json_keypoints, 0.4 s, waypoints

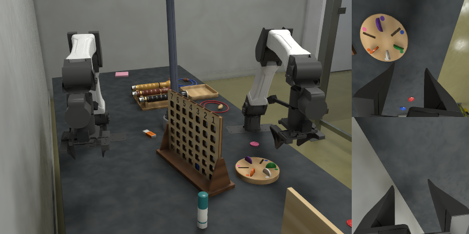R 398 -295 118, 1 -1 -100, -4 100 -1, 75. L 400 292 108, -2 3 -100, -7 100 3, 67. Camera 1309 -155 610, -91 11 -39, 12 99 -1
{"right": {"points": [397.6, -294.1, 237.8, 400.0, -342.9, 118.3, 396.6, -247.9, 117.3]}, "left": {"points": [401.7, 288.4, 227.6, 396.4, 335.8, 109.2, 402.8, 248.8, 106.2]}}

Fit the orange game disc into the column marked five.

{"left": {"points": [390.1, 228.3, 224.6, 393.5, 284.6, 111.8, 416.4, 211.6, 102.5]}}
